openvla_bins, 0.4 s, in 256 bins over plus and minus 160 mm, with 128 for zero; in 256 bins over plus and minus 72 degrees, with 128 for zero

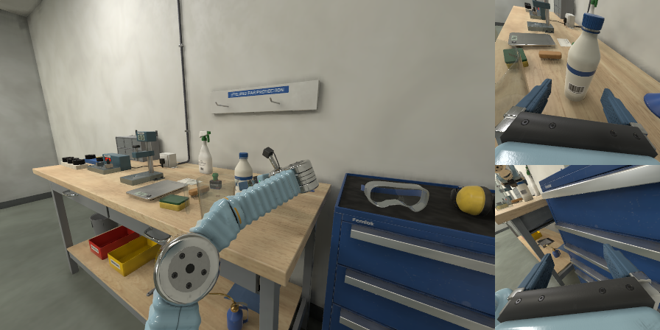R 498 330 252, -29 4 96, 96 -1 29, 94. L 24 67 666, -50 17 85, 85 -12 52, 94. Camera 1208, 0 -98 -21

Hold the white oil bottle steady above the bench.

128 128 128 128 128 128 255 106 138 171 128 128 128 255
